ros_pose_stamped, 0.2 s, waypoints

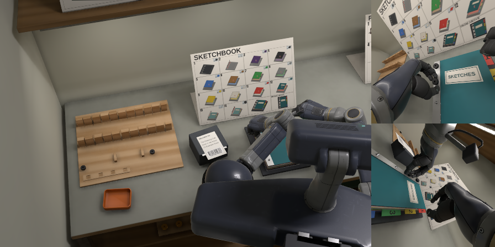R 659 26 97, 38 41 -83, 4 89 46, 9, tips 15 30 124, 15 64 126, 6 44 74, -10 40 66, -21 39 60. L 576 152 63, 1 0 -100, -65 -76 0, 22, tips 15 -28 124, 24 -65 125, 6 -65 126, -10 -40 65, -22 -40 58. Base. Camera -494 141 1422, 61 18 -77, 23 -97 -4
right_pose: {position: {x: 0.6591, y: 0.0261, z: 0.0965}, orientation: {x: 0.064, y: 0.954, z: 0.226, w: 0.185}}
right_gripper: {position: 0.0091}
right_thumb: {thumb_x: 0.0149, thumb_y: 0.0296, thumb_z: 0.1242}
right_index: {index_x: 0.0152, index_y: 0.0636, index_z: 0.1255}
right_middle: {middle_x: 0.0064, middle_y: 0.0438, middle_z: 0.0741}
right_ring: {ring_x: -0.0096, ring_y: 0.0400, ring_z: 0.0662}
right_little: {little_x: -0.0213, little_y: 0.0393, little_z: 0.0596}
left_pose: {position: {x: 0.5759, y: 0.1515, z: 0.0628}, orientation: {x: -0.937, y: 0.349, z: -0.003, w: 0.001}}
left_gripper: {position: 0.0220}
left_thumb: {thumb_x: 0.0151, thumb_y: -0.0282, thumb_z: 0.1239}
left_index: {index_x: 0.0239, index_y: -0.0655, index_z: 0.1252}
left_middle: {middle_x: 0.0057, middle_y: -0.0650, middle_z: 0.1256}
left_ring: {ring_x: -0.0100, ring_y: -0.0402, ring_z: 0.0650}
left_little: {little_x: -0.0217, little_y: -0.0399, little_z: 0.0585}
base: {forward: 0.0000, left: 0.0000, turn_left: 0.000}

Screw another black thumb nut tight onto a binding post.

right_pose: {position: {x: 0.6587, y: 0.0266, z: 0.0967}, orientation: {x: 0.064, y: 0.954, z: 0.226, w: 0.185}}
right_thumb: {thumb_x: 0.0149, thumb_y: 0.0299, thumb_z: 0.1242}
right_index: {index_x: 0.0155, index_y: 0.0637, index_z: 0.1257}
right_middle: {middle_x: 0.0064, middle_y: 0.0437, middle_z: 0.0741}
right_ring: {ring_x: -0.0096, ring_y: 0.0400, ring_z: 0.0658}
right_little: {little_x: -0.0211, little_y: 0.0393, little_z: 0.0597}
left_pose: {position: {x: 0.5754, y: 0.1519, z: 0.0625}, orientation: {x: -0.936, y: 0.351, z: -0.001, w: 0.001}}
left_gripper: {position: 0.0221}
left_thumb: {thumb_x: 0.0152, thumb_y: -0.0281, thumb_z: 0.1239}
left_index: {index_x: 0.0238, index_y: -0.0647, index_z: 0.1252}
left_middle: {middle_x: 0.0057, middle_y: -0.0644, middle_z: 0.1255}
left_ring: {ring_x: -0.0100, ring_y: -0.0404, ring_z: 0.0660}
left_little: {little_x: -0.0207, little_y: -0.0389, little_z: 0.0597}
base: {forward: -0.0001, left: 0.0001, turn_left: 0.000}
